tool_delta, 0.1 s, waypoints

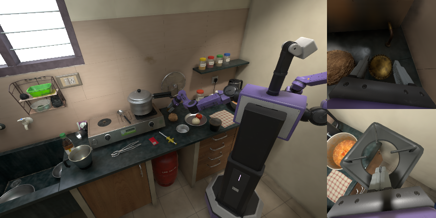R 974 667 1105, 24 84 49, 90 0 -44, 5. L 19 914 1373, -64 77 -5, -8 0 100, 67. Base. Camera 974, -3 55 83, 100 5 0

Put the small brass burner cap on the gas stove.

R500501499500501500495 L467505442488500515490 B500500500
